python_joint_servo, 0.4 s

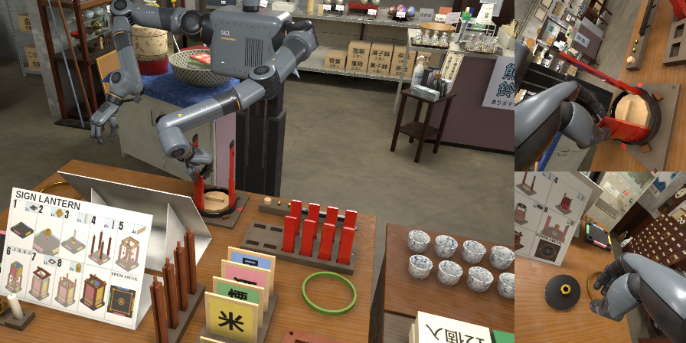R joints 36 98 -74 126 24 -46 97, 496 -372 208, 0 0 -100, 94 -34 0, 17, tips 17 30 123, 25 64 125, 6 63 125, -13 40 67. L joints 75 10 -80 43 112 -108 -167, 516 12 164, -21 -27 -94, 88 -47 -7, 16, tips 16 -30 124, 25 -63 125, 6 -63 125, -13 -40 66. Torso joints 801. Base. Camera 1619 616 938, -81 -29 -51, -36 93 4
right.servo_j([0.624, 1.713, -1.292, 2.207, 0.415, -0.806, 1.690])
right.gripper.move(0.017)
right.move_thumb(0.017, 0.030, 0.123)
right.move_index(0.025, 0.064, 0.125)
right.move_middle(0.006, 0.063, 0.125)
right.move_ring(-0.013, 0.040, 0.067)
left.servo_j([1.306, 0.173, -1.404, 0.742, 1.957, -1.885, -2.914])
left.gripper.move(0.016)
left.move_thumb(0.016, -0.030, 0.124)
left.move_index(0.025, -0.063, 0.125)
left.move_middle(0.006, -0.063, 0.125)
left.move_ring(-0.013, -0.040, 0.066)
torso.move(0.801)
base.move(0.000, 0.000, 0.000)

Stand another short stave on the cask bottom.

right.servo_j([0.624, 1.713, -1.292, 2.208, 0.415, -0.808, 1.691])
left.servo_j([1.347, 0.341, -1.374, 0.943, 1.987, -1.911, -2.762])
left.gripper.move(0.021)
left.move_thumb(0.016, -0.027, 0.124)
left.move_index(0.025, -0.066, 0.125)
left.move_middle(0.006, -0.066, 0.125)
left.move_ring(-0.013, -0.040, 0.067)
